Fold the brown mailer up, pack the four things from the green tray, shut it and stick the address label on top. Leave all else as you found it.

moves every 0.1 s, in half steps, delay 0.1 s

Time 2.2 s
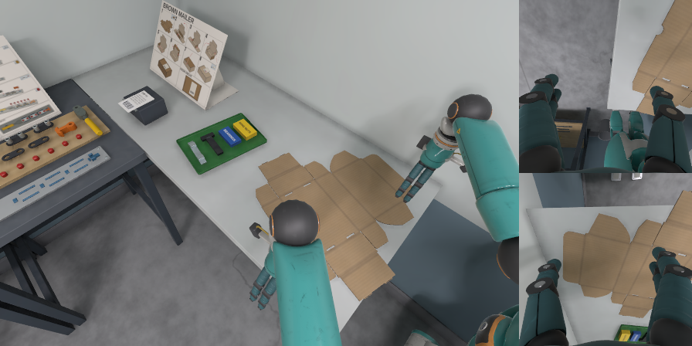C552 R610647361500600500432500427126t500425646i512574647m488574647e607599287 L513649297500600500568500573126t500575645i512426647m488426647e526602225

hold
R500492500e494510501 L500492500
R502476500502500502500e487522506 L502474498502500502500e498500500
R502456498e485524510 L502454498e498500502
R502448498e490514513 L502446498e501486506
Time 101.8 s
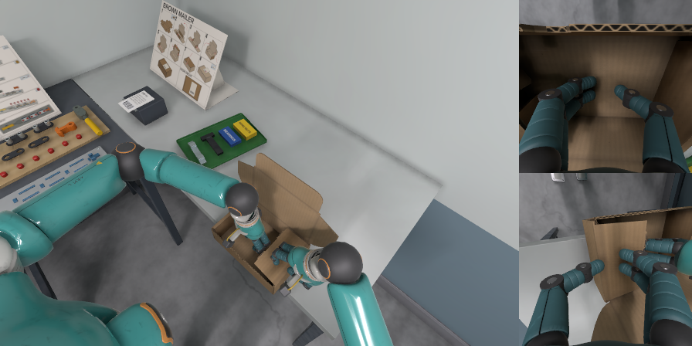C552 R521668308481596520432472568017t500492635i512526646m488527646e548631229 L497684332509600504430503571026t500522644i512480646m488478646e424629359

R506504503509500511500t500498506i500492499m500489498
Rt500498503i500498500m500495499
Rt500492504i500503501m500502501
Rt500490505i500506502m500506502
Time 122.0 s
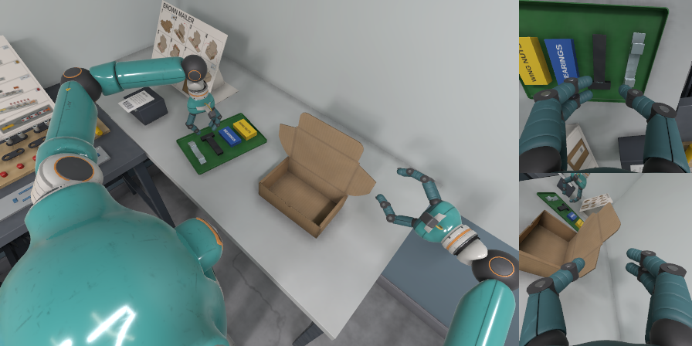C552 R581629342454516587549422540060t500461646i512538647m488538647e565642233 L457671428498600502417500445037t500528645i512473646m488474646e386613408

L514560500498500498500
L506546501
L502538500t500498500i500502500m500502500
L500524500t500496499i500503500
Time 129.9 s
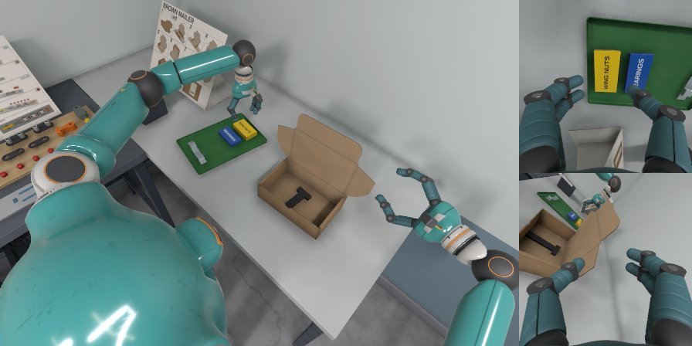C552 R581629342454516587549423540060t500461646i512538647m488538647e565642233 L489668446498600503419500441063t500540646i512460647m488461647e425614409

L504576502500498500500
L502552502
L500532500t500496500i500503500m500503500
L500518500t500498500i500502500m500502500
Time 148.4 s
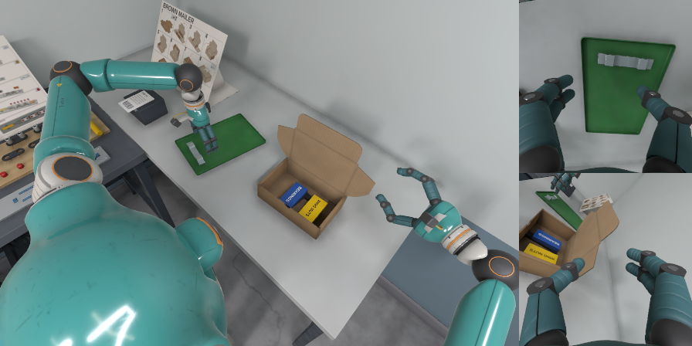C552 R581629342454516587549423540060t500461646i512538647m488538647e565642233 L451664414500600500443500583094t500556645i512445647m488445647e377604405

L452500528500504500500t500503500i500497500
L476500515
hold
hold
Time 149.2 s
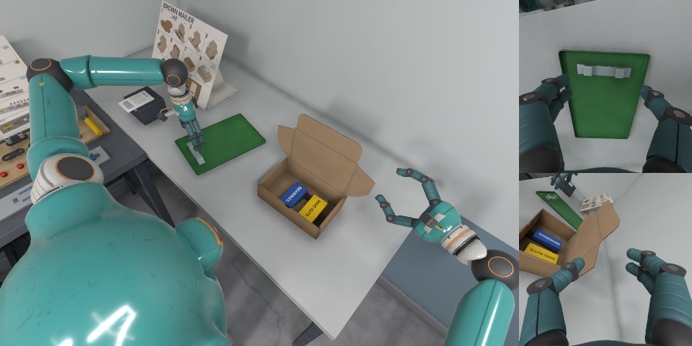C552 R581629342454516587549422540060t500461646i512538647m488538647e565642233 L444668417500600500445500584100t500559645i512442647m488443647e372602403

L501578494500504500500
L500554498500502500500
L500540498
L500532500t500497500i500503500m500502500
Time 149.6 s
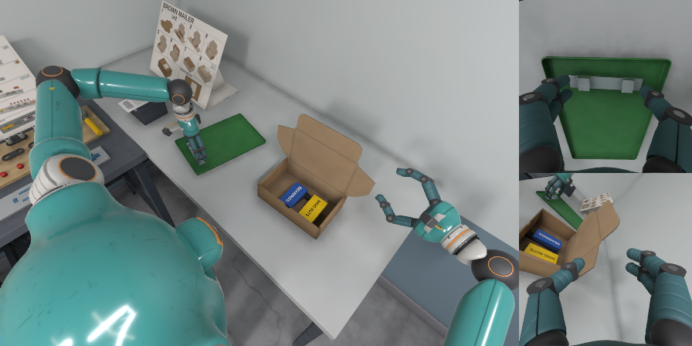C552 R581629342454516587549423540060t500461646i512538647m488538647e565642233 L445681416500600500447500585100t500559645i512442647m488443647e373608404

L500520500t500492500m500503500
Lt500483501i500510501m500510501
Lt500474499i500518501m500518501
Lt500467498i500524501m500523501
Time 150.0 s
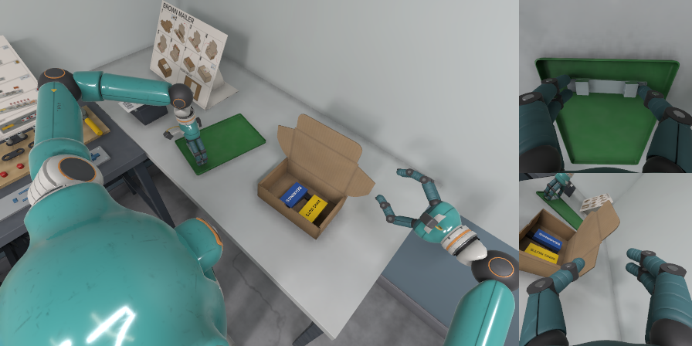C552 R581629342454516587549423540060t500461646i512538647m488538647e565642233 L445683416500600500447500585095t500556645i512444647m488444647e373609404

Lm500523500
hold
Lt500468497
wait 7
L500480500
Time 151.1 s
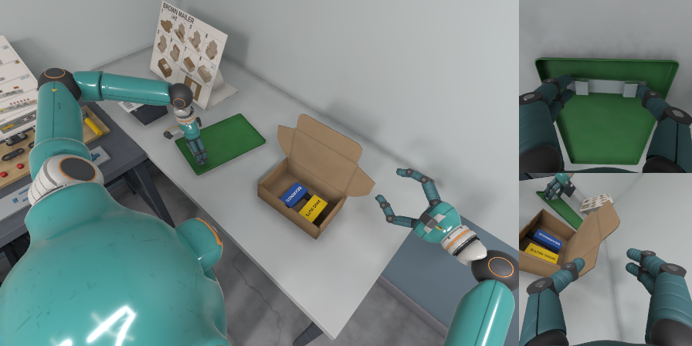C552 R581629342454516587549423540060t500461646i512538647m488538647e565642233 L445683416501600500447500585094t500555646i512444647m488444647e373609404

L504448497
L530432484502498500500
L559434465500496500500
L587444450500492500500e579510528
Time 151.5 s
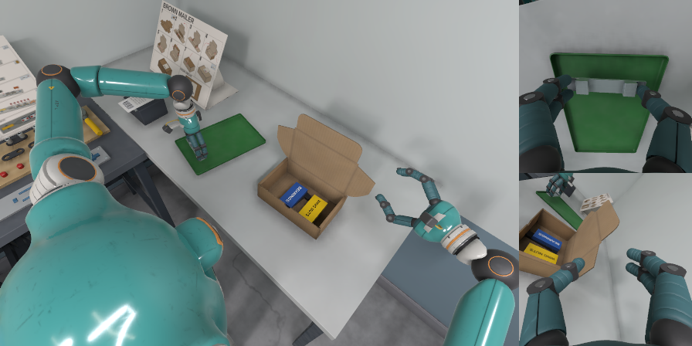C552 R581629342454516587549422540060t500461646i512538647m488538647e565642233 L449672414500600500446500584094t500555646i512444647m488444647e377607406

L606450441500490500500
L613456436500490502500
L613460434500490502500
L613470432500490500500
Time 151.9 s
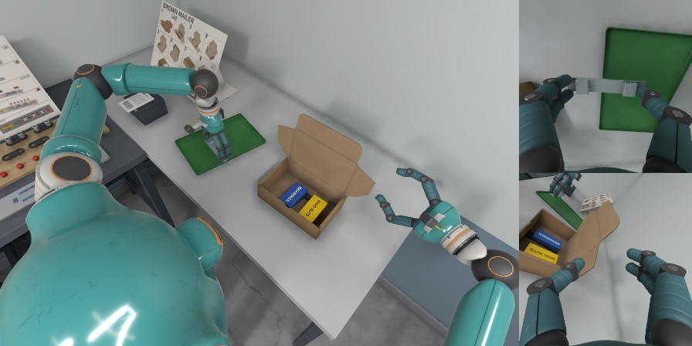C552 R581629342454516587549423540060t500461646i512538647m488538647e565642233 L472661401500600500440500580094t500555646i512444647m488444647e403610411

L617478432500488498500
L619480432500488500500e632496478
L617482432498490500500e629490466
L617488432500490498500e625492455
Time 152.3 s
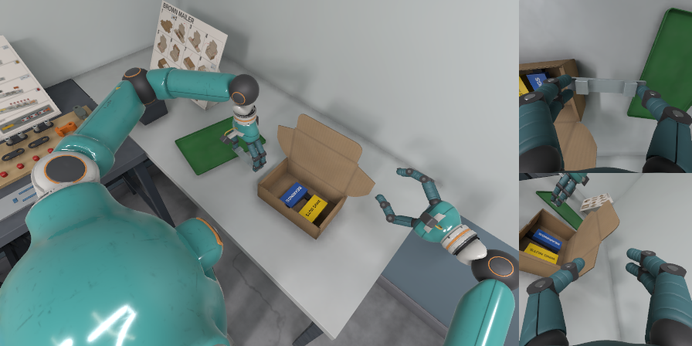C552 R581629342454516587549422540060t500461646i512538647m488538647e565642233 L499656386499600500433499575094t500555646i512444647m488444647e433610407

L617496432500490498500e620496444
L617504432500490498500e613498434
L615512434500490498500e606498425
L591514447500492498500e581498434
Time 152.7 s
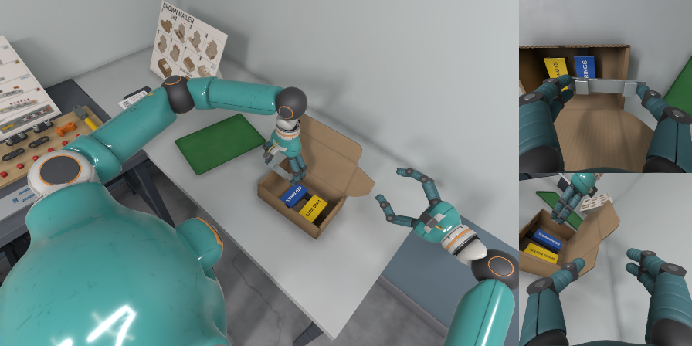C552 R581629342454516587549422540060t500461646i512538647m488538647e565642233 L525656371499600500428499569094t500555646i512444647m488444647e459609392

L565510462498494498500
L534504484
hold
hold
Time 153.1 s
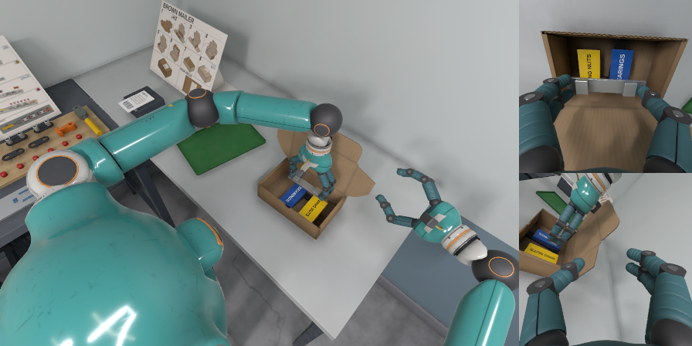C552 R581629342454516587549423540060t500461646i512538647m488538647e565642233 L537658364500600500425500566094t500555646i512444647m488444647e466609385

L498500500
R500502502500498500500 L500506498
R497502508502490498500 L500536500
R492500515504484499500 L500568502
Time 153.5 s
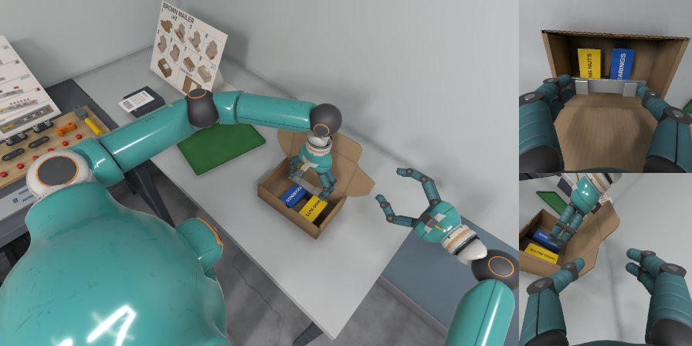C552 R581629342453516587548422541060t500461646i512538647m488538647e565642235 L537659364500600500425500566094t500555646i512444647m488444647e466611385

R494500513502488498500 L500570502
R497500506 L500552500
L500536498
L500526498
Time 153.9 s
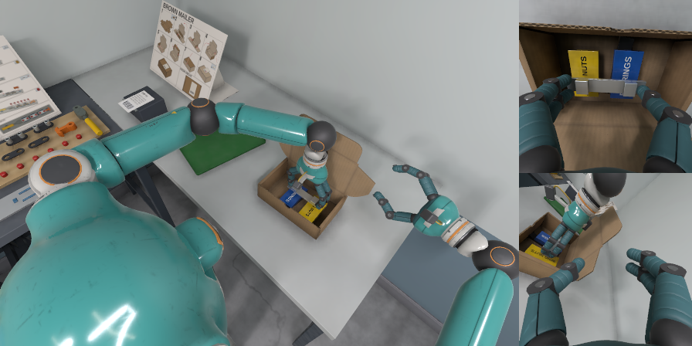C552 R579629344447516583544421543060t500461646i512538647m488538647e566642239 L537673365500600500425500566094t500555646i512444647m488444647e466618385

L500514500
L500506502
hold
Lt500471498i500521500m500520501
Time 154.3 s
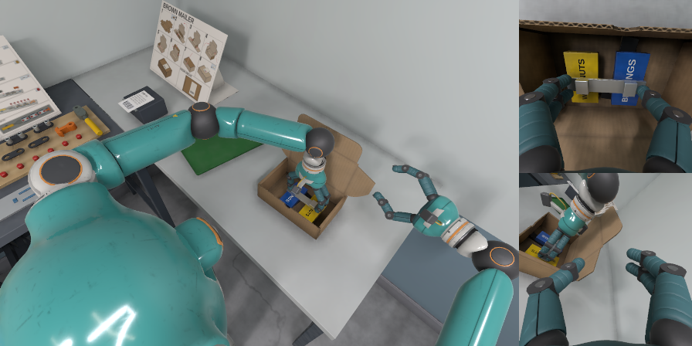C552 R579629344447516583544421543060t500461646i512538647m488538647e566642239 L537676365500600500425500566094t500555646i512444647m488444647e466619385

Lt500477499i500516501m500516501
L500500500t500480500i500514501m500514501
Lt500485500i500511500m500510500
Lt500497500i500503500m500503500
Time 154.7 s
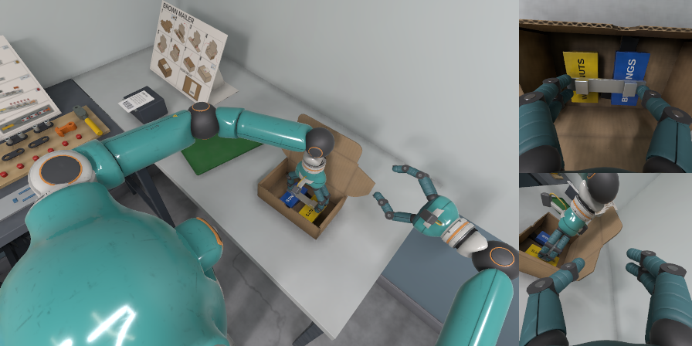C552 R579629344447516583544421543060t500461646i512538647m488538647e566642239 L537676365500600500425500566094t500555646i512444647m488444647e466619385

L500496498t500504500i500498500m500498500
L500490500t500505500i500497500m500497500
L500470500t500506500
L498452500i500499500m500499500
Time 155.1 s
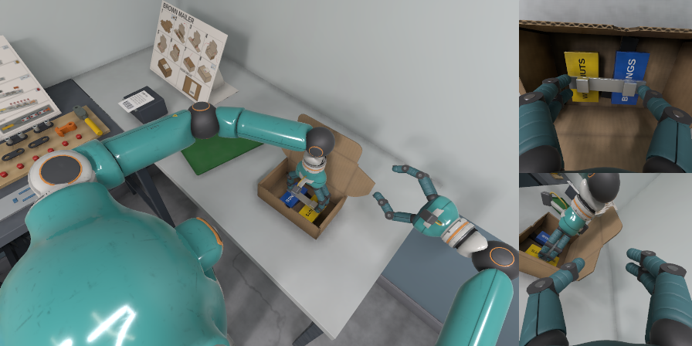C552 R579629344447516583544421543060t500461646i512538647m488538647e566642239 L537674365500600500425500566099t500558646i512442647m488442647e466618385

L498436498t500501500
L496436500502498500500t500496500i500503500m500503500e502458502
L492458501502496500500t500493500i500502500m500502500
L488482500500496500500t500486501i500508501m500508501
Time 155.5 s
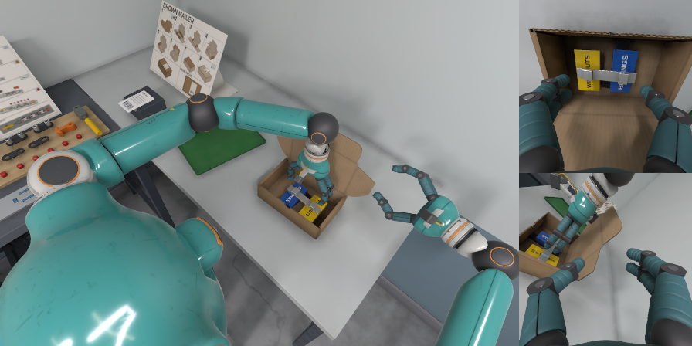C552 R579629344447516583544421543060t500461646i512538647m488538647e566642239 L537661364501600501424500565099t500558646i512443647m488443647e465611386

L488494499500496498500t500497500i500504500m500504500
L488496499502496498500m500503499
L488496499502496498500t500503499i500502499m500503499
L488496499502494498500t500500499i500503499m500504499
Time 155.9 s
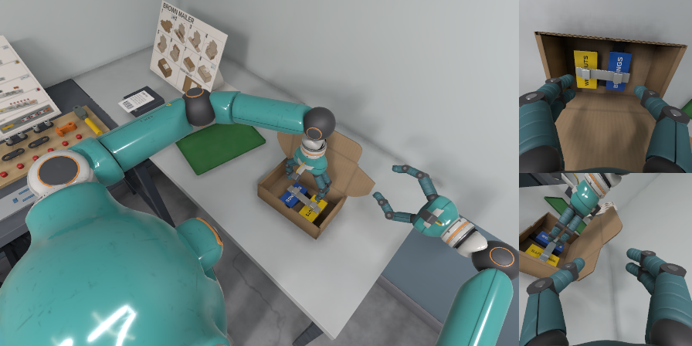C552 R579629344447516583544421543060t500461646i512538647m488538647e566642239 L534659364502600502422500563089t500553646i512447647m488448647e463610388

L486496498502494498500t500497500i500504500m500504500
L486496500500496498500t500496500i500505500m500506500
L488496500500496498500t500496500i500505500
L488496499502496498500t500497500i500505500m500505500
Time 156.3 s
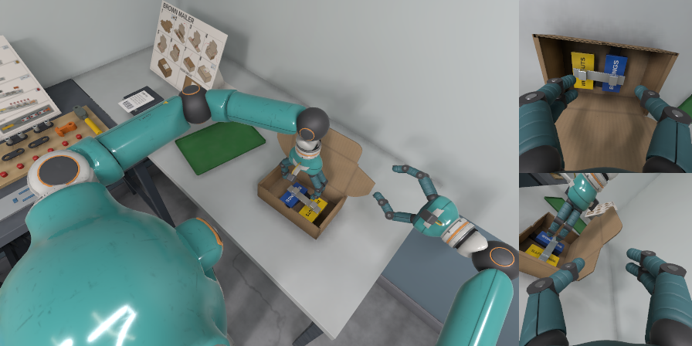C552 R579629344447516583544421543060t500461646i512538647m488538647e566642239 L531658364503600503420501560081t500550646i512452647m488453646e461610391

L488496499502496498500t500497500i500505500m500504500
L486496498502494500500t500493500i500505500m500505500
L486496498502494500500t500497500i500505500m500505500
L488496499500496498500t500494500i500505500m500505500
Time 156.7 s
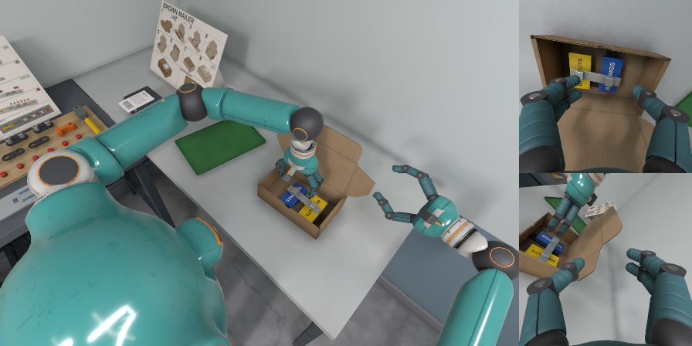C552 R579629344447516583544421543060t500461646i512538647m488538647e566642239 L528658364504600505418500557070t500545645i512458647m488458646e459610392

L488496500500496498500i500505500m500504500
L486498498502496498500t500495500i500505500m500505500
L486498498502494498500t500495500i500505500m500505500
L488496499t500495500i500505500m500505500
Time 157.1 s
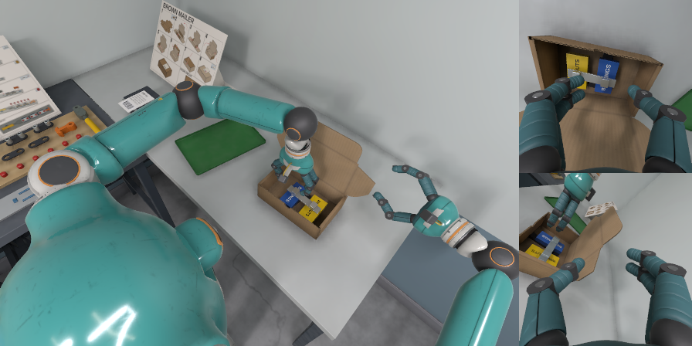C552 R579629344447516583544421543060t500461646i512538647m488538647e566642239 L525657363506600506416501554060t500540646i512463647m488464646e457610394

L490496499500496500500t500495500
L494498499
L496500500t500489498i500509499m500509499
L498500500500500498500t500496500i500503500m500503500
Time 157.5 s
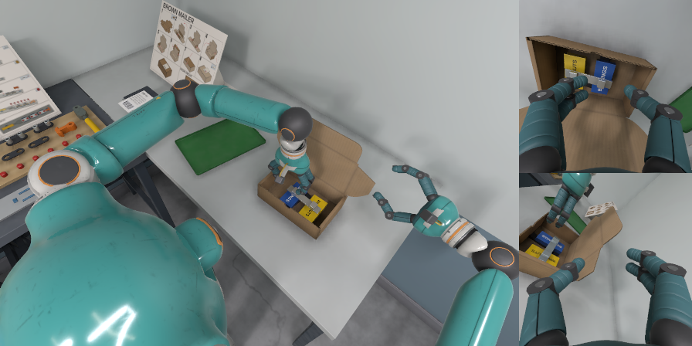C552 R579629344447516583544421543060t500461646i512538647m488538647e566642239 L523656363506600506415501552050t500535645i512468647m488467646e456610395

Lt500501500i500499500m500499500
Lt500504501
hold
hold
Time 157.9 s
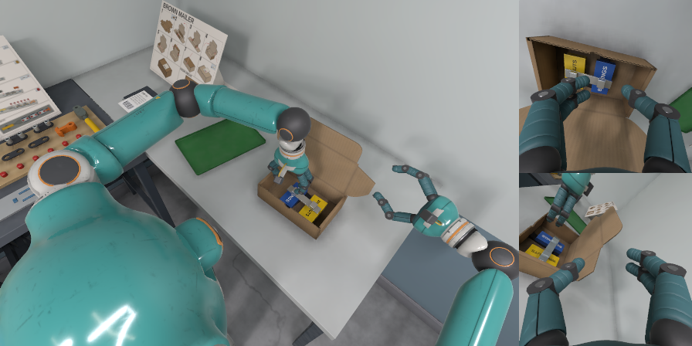C552 R579629344447516583544421543060t500461646i512538647m488538647e566642239 L523656363507600507414502552048t500533645i512469647m488469646e455610395

R502500500 Li500499500
R502498500
hold
hold
hold
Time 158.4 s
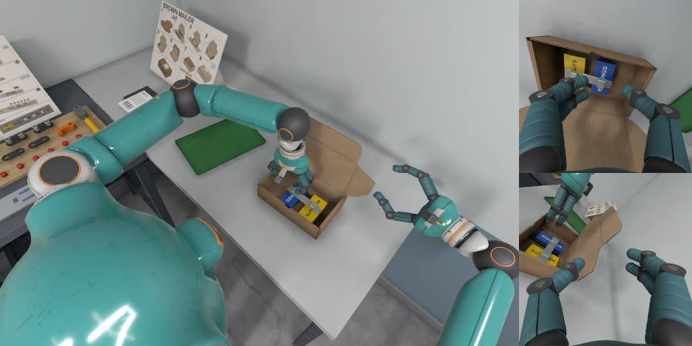C552 R580629344447516583544421543060t500461646i512538647m488538647e566642239 L523656363507600507414502552048t500533646i512468647m488468646e455610395

R475508541 L498536498
R448514580 L497570496
R442516590 L493574495
R452512575e496506546 L493550493
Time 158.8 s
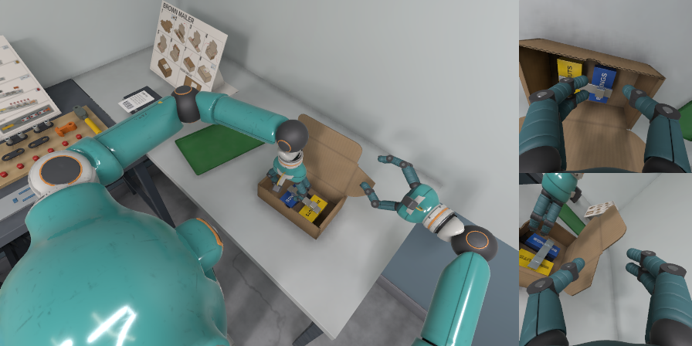C552 R571632357447516583544421543060t500461646i512538647m488538647e565645248 L522667362506600507414502552048t500533646i512468647m488468646e455616395

R463510558504500497500 L493528491
R471508541509500491500t500501500i500499500m500499500 L493510491
R481504524523502479500t500505499i500496499m500496499 L495504495
R489500507538502467500t500503500i500497500m500497500
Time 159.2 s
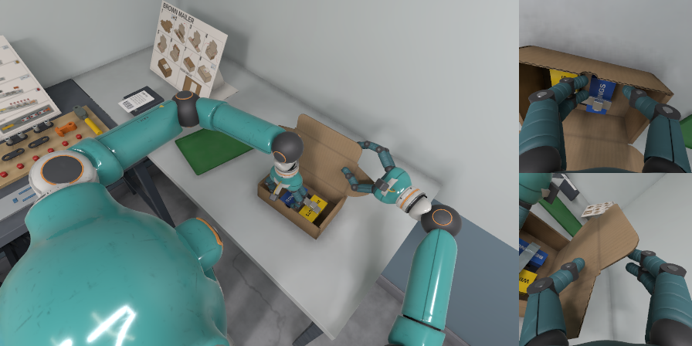C552 R564633367448512584537414535058t500462646i512537647m488537647e563648254 L521671361507600507415502552048t500533646i512468647m488468646e454619395

R493500493547500460500t500508499i500494499m500494499
R491500489550498458500t500503500i500497500m500497500
R491502489547496460500t500507499i500495500m500496500e473542507
R491506489545494461500t500517496i500487498m500490498e476534513
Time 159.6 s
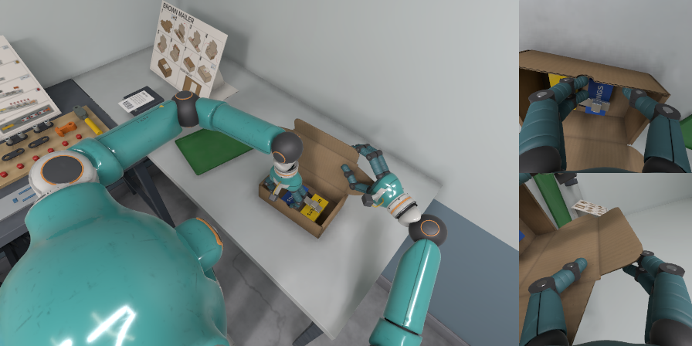C552 R561633365447498585508400502052t500464646i512535647m488532646e557659254 L521671361507600507414502552049t500533646i512467647m488468646e454619396

R495506489538494467500t500527492i500480496m500482496e480526516
R497506492534494472500t500526492i500479495m500484496e484518518
R497508494527494475500t500522493i500476494m500484496 Lt500501500
R499514494521496478500t500511497i500478494m500489498 Li500501500
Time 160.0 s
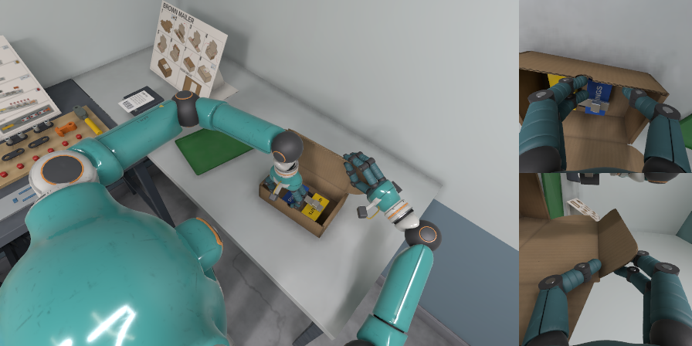C552 R560634363442489581487403477014t500489639i512527646m488514642e553663257 L521671361507600507414502552049t500533646i512467647m488468646e454618396

R499514496516496482500t500504500i500482496m500495500
R499512496514496486500t500501502i500484497m500500502 L500500498i500502500
R500512496512496487500t500498503i500487498m500503503
R500514498512496487500
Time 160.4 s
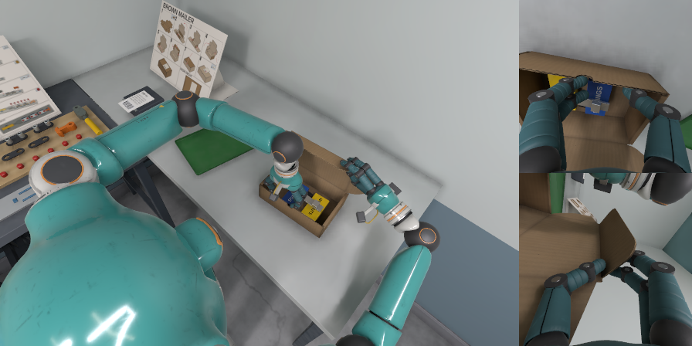C552 R559635362438486577478409466009t500491641i512524647m488511643e551664260 L521671361507600507414502552049t500534646i512467647m488468646e454619395

R500512498512496487500i500488497
R500512500509496489500t500497501i500491497m500502500
R500512500505496493500t500495502i500493498m500504501
Rt500494502i500495498m500504501
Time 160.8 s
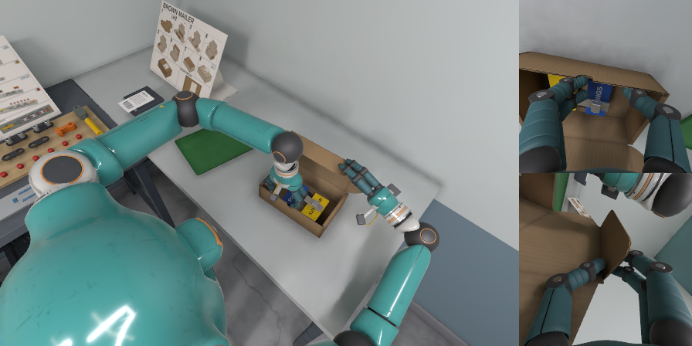C552 R559637362436485575472413459010t500490642i512522647m488513645e551664261 L521671361507600507414502552049t500534646i512467647m488468646e454619395

R502504502498498500500t500493502i500496499m500504501
R504500502493500505500t500490502i500498499m500505501
R504498500491502509500t500488503i500501500m500507502
R506498499489502511500t500489502m500506501
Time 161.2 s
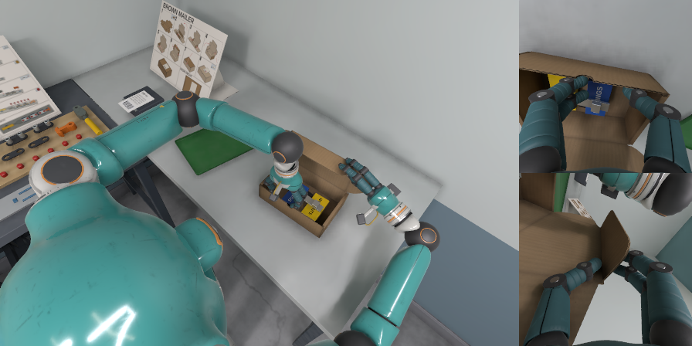C552 R559636362437486576475411463021t500483644i512523647m488519646e551664261 L521671361507600507414502552049t500534646i512467647m488468646e454619396

R509498495487502510500t500488502i500503500m500507501
R515498490486504512500t500490501i500501499m500504500
R523498475482504518500t500488501i500504499m500506500 L500494500
R531498460477506523500t500490500m500504500 L502484502
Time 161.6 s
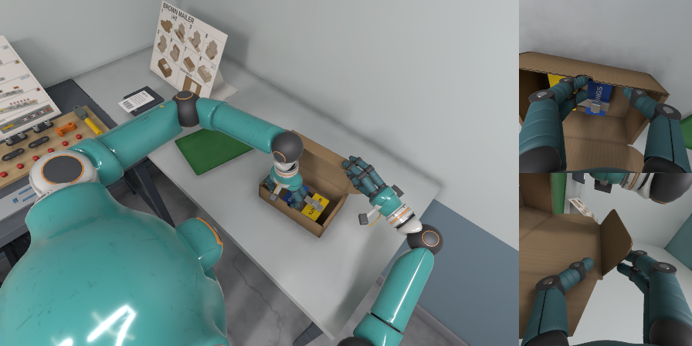C552 R562635360441488580484405474039t500471646i512529647m488525647e553664256 L521671361506600507414502552049t500534646i512467647m488468646e454618396

R537498444475506525500t500492500i500502499m500504500e516488437 L503464504
R541500433477504523500t500499500i500501499e516484434 L505450505
R534498442484504516500t500504500i500500499 L506464503i500499500
R523500459489502511500i500499500 L502488502
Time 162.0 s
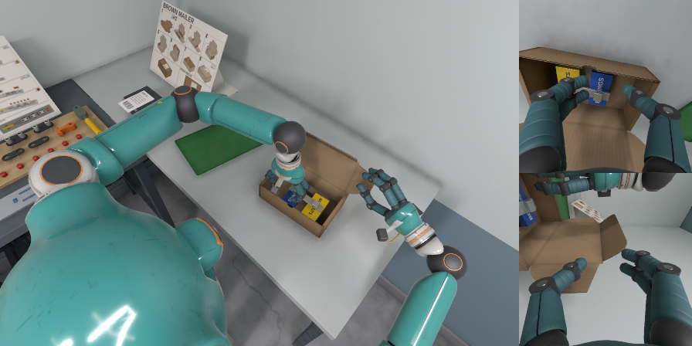C552 R571635347446493584499400490047t500466646i512531646m488529647e555661243 L522663362507600507414502552049t500534646i512468647m488468646e455614395

R511502479t500504500 L500500502
hold
hold
R500500500
R500500500500500498500t500497500i500503501m500503500 L500498502502500498500t500502500i500497500m500497500
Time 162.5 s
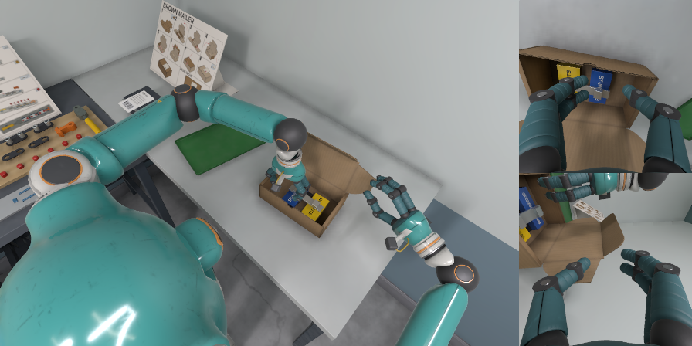C552 R572635344446493584501400493043t500469646i512530646m488529647e556661241 L522663362507600507414502552049t500534646i512467647m488468646e455614395

R500502502496504483500 L494490517507504491500
R499502506490506468500t500497500i500503500m500504500 L488480535511510479500t500504500i500496500m500496500
R497500506489506462500t500497500i500503500m500504500 L483474542511512475500t500504500i500496500m500496500
R495502507489506460500t500497500i500503500 L483476540513512475500t500504500m500496500
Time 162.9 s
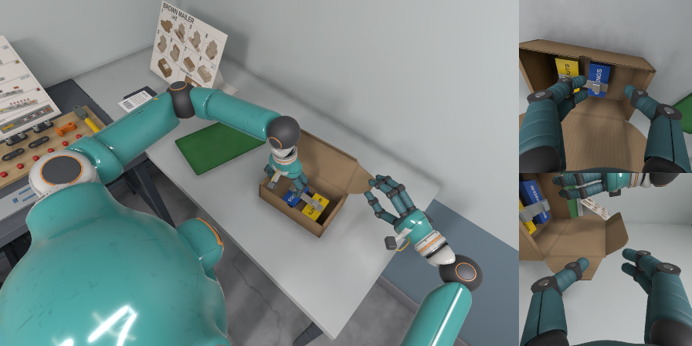C552 R572636345449505586485401497049t500467646i512532647m488532647e558657239 L521659367517598512418508556055t500537646i512464647m488465646e447612401

R497504506489508460500t500495500i500505500m500505500 L485476540513512473500t500504500i500496500m500495500
R498504504489508462500t500497500i500503500m500503500 L487474541513512473500t500504500i500496500e436488528
R495502505489508462500t500495500i500505500m500505500 L485476540513512475500t500505500i500495500m500495500
R495502507487506460500e516460482 L485476540513512475500
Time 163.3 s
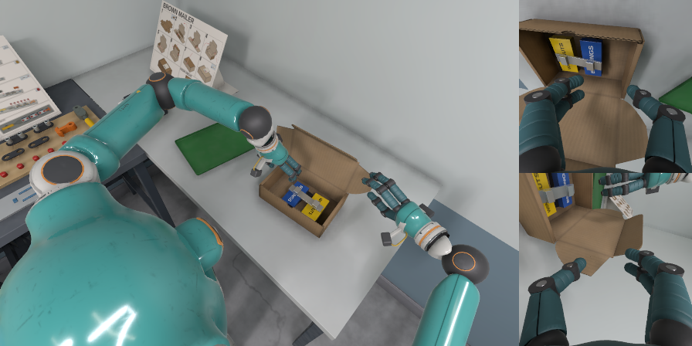C552 R572637346458527587457410507057t500462646i512536647m488537647e562650235 L518653376538591520426517565064t500541646i512460647m488460646e433610407

R497504506487506460500t500494500i500506500m500506500e516460484 L485476542513512475500t500505500i500495500m500495500
R497504506489508462500t500497500i500504500m500503500 L485474542513512473500
R495504505489508462500t500495500i500506500m500506500 L485476540513510473500t500505500i500495500m500494500
R495504505489506462500m500504500 L485476540513510475500m500496500
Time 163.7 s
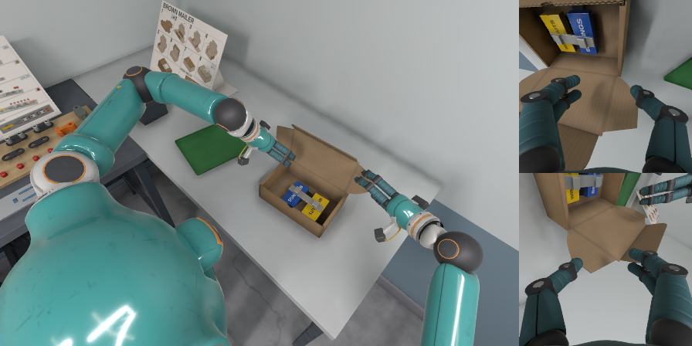C552 R571638347474545586433428517067t500457646i512542647m488541647e565642232 L514648385556579524436523573074t500546646i512455647m488455646e417610410

R495504505489506462500t500494500i500506500m500506500 L487476543513512475500t500505500i500494500m500494500
R497504508489506462500i500504500 L487478541513512475500i500496500m500497500
R495502507489506460500t500494500i500505500m500506500 L488482531510508481500t500504500i500496500m500496500
R495504505489508462500 L491488521506506487500
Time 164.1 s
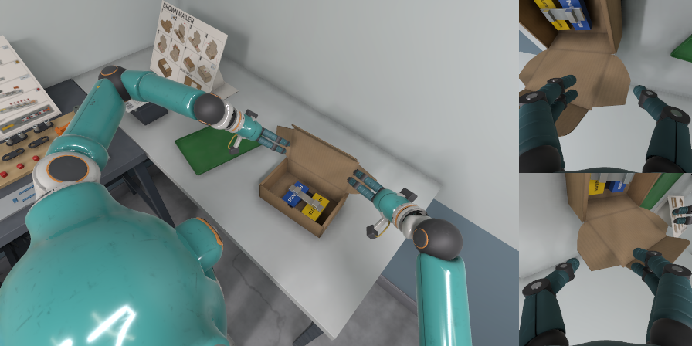C552 R571639349494557582416453526079t500452646i512547647m488547647e567635233 L512642394572565526447526581084t500551646i512450647m488450646e402611411

R498504504492506471500t500496500i500504500m500504500
R500504504495504479500
R500502502498502488500 L502502500500500500500
hold
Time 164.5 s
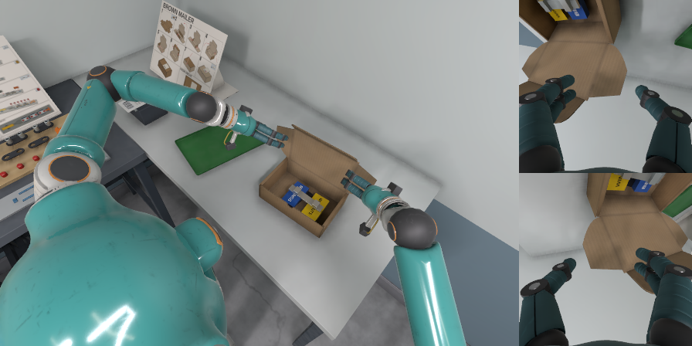C552 R570640350509561579409473531087t500447646i512551647m488551647e568633234 L511641396575561526450527582088t500553646i512448647m488448646e399611411

L500500500
hold
R502504502 L504502500
R503518521 L519516506
R505530539498498500500 L535530512
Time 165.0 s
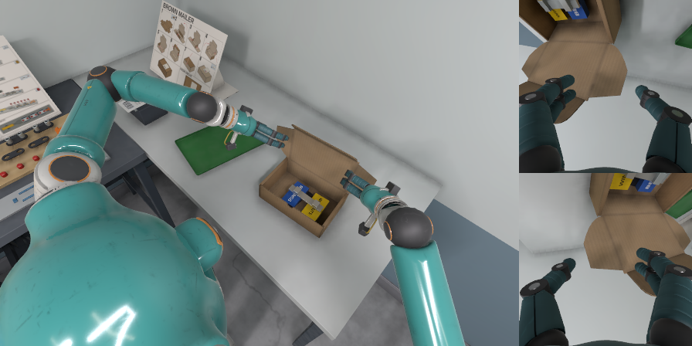C552 R571640350510561579409474532088t500447646i512552647m488552647e568634236 L512641396575561526450527582088t500553646i512448647m488448646e401612411

R504534545 L539534513
R503528539t500503500i500497500m500498500 L537528513t500497500i500502500m500503500
R501518524502498502500t500507500m500497500 L524518505500500498500t500493500
R499506512503498504500t500504500i500498500m500498500 L512506500499500496500t500495500i500503500m500504500
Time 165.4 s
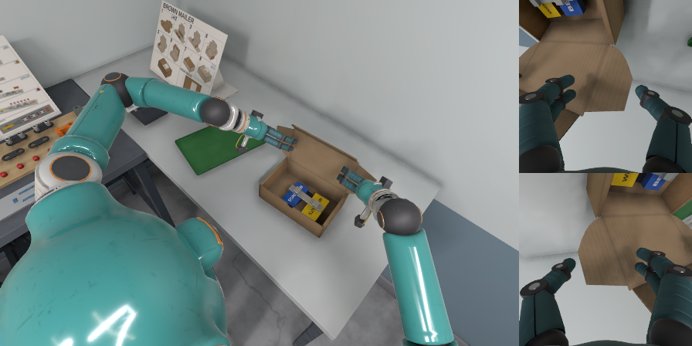C552 R571647359509561579408474531085t500448646i512551647m488551647e567637243 L520648399575561526450527582086t500552646i512449647m488449646e407617411

R497502506503500504500t500500499 L506502497497502496500t500496500i500503500m500504500
R495502505503500504500t500506500i500494500m500494500 L506500497496502498500t500489499i500509500m500510500
R495502505503498504500t500500499i500498500m500497500 L506500497496502498500t500480498i500515499m500515499
R496500503501500504500t500502500i500496500m500496500 L505500495497500496500t500479497i500515499m500515499
